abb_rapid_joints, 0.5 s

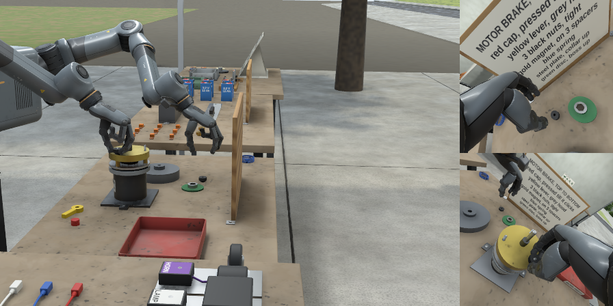R joints 124 63 -125 127 62 -34 81, 547 -44 163, 1 1 -100, 91 41 1, 15, tips 17 29 123, 25 62 125, 6 59 124, -14 42 57. L joints 98 69 -112 106 59 -53 91, 664 239 109, 0 0 -100, -95 -31 0, 48, tips 17 -15 123, 27 -79 124, 6 -79 124, -13 -40 67. Torso joints 543. Base. Camera 1489 -1343 591, -40 87 -27, 91 42 1
T_ROB_R: MoveAbsJ [123.6,62.9,-125.0,126.8,61.5,-33.9,80.6], vmax, fine, tool0;
T_ROB_R: g_MoveTo 15.2;
T_ROB_R: Set_thumb [17.4,28.8,122.9];
T_ROB_R: Set_index [24.9,62.0,124.8];
T_ROB_R: Set_middle [5.6,59.0,124.4];
T_ROB_R: Set_ring [-13.5,42.3,56.7];
T_ROB_L: MoveAbsJ [98.2,69.2,-111.7,105.7,59.1,-53.0,90.5], vmax, fine, tool0;
T_ROB_L: g_MoveTo 48.4;
T_ROB_L: Set_thumb [16.5,-14.5,123.2];
T_ROB_L: Set_index [26.5,-79.4,124.4];
T_ROB_L: Set_middle [5.6,-79.4,124.3];
T_ROB_L: Set_ring [-13.1,-40.3,66.7];
Set_torso [542.9];
Set_base [0.0,0.0,0.0];

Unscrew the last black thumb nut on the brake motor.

T_ROB_R: MoveAbsJ [122.7,64.2,-124.2,126.5,62.9,-31.8,74.9], vmax, fine, tool0;
T_ROB_R: g_MoveTo 15.6;
T_ROB_R: Set_thumb [17.4,27.9,122.9];
T_ROB_R: Set_index [24.8,62.9,124.7];
T_ROB_R: Set_middle [5.6,60.0,124.3];
T_ROB_R: Set_ring [-13.3,42.0,56.9];
T_ROB_L: MoveAbsJ [98.4,69.2,-111.6,105.8,59.2,-53.1,90.5], vmax, fine, tool0;
T_ROB_L: g_MoveTo 48.6;
T_ROB_L: Set_thumb [16.6,-14.3,123.2];
T_ROB_L: Set_index [26.9,-79.6,124.4];
T_ROB_L: Set_middle [5.6,-79.5,124.2];
T_ROB_L: Set_ring [-13.2,-40.5,66.0];
Set_torso [542.1];
Set_base [-0.1,0.0,0.0];
